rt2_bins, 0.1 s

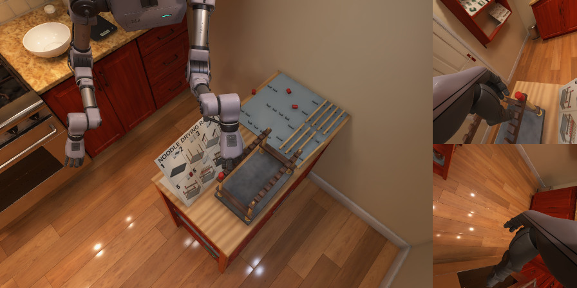R 300 -495 46, -40 -46 -79, 91 -8 -41, 96, tips 15 -12 123, 26 105 124, 5 106 125, -16 106 122, -40 102 103. L 654 136 290, 4 1 -100, -97 22 -4, 30, tips 15 -24 124, 22 -69 125, 5 -69 126, -12 -42 61, -27 -38 57. Base. Camera 1091 -29 1204, -49 14 -86, 28 96 0

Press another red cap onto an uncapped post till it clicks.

0 128 128 128 128 128 128 0 128 128 128 128 128 128 128 128 128 128 128 128 128 128 128 119 138 130 127 129 132 177 128 128 128 128 128 128 128 129 127 128 128 128 128 128 128 128 128 128
